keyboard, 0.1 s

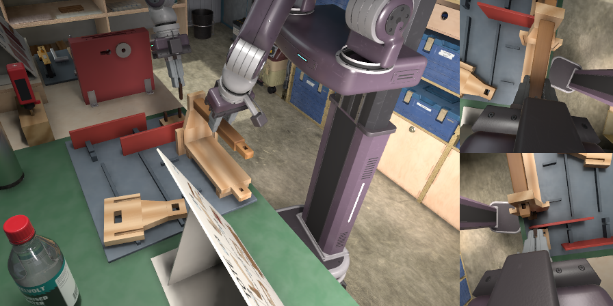R -125 468 875, 20 92 -35, -86 -1 -51, 6. L -5 481 704, -21 91 36, 86 0 51, 27. Camera 656, 3 63 77, 100 -4 0

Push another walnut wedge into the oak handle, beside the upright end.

R> d8 r16 s6 x5 L> x27
